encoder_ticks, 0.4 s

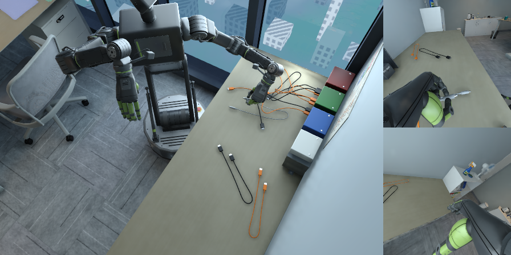R joints 123 20 -77 80 -96 100 -121, 494 -46 528, 1 0 -100, 100 0 1, 96, tips 15 -12 123, 21 106 124, 4 106 125, -13 107 122, -28 104 102. L joints -19 37 45 95 87 -97 -32, 268 451 71, -18 -48 -86, -94 33 1, 0, tips 18 -34 106, 19 -55 109, 6 -45 63, -11 -43 56, -22 -42 51. Torso joints 474. Base. Camera 1121 182 1526, -45 -3 -89, 10 99 -8
3442,2270,1172,2956,953,3191,673,96,15,-12,123,21,106,124,4,106,125,-13,107,122,-28,104,102,1837,2473,2563,3126,3035,945,1687,0,18,-34,106,19,-55,109,6,-45,63,-11,-43,56,-22,-42,51,474,0,0,2048

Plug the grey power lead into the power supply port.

3443,2267,1173,2955,953,3192,675,96,15,-12,123,21,106,124,4,106,125,-13,107,122,-28,104,102,1837,2474,2564,3123,3036,944,1684,0,18,-39,104,20,-49,105,6,-45,63,-11,-43,56,-22,-41,51,474,82,-60,2050
